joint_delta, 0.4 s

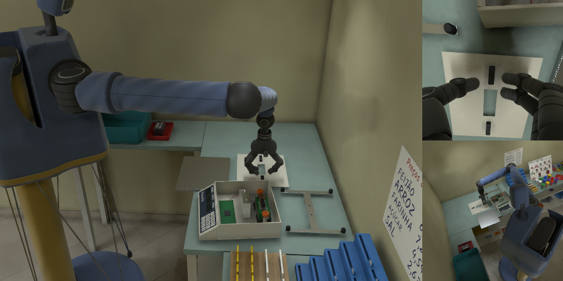R joints 95 45 -115 96 -68 1 -9, 785 -334 49, 0 0 -100, -86 51 0, 38, tips 0 -35 161, 15 25 160, -15 26 160. Torso joints 741. Base. Camera -79 -1553 1048, 39 78 -49, 89 -45 -1

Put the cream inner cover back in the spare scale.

R497501500500504496498489t500509498i500499500m500498500 B500500500
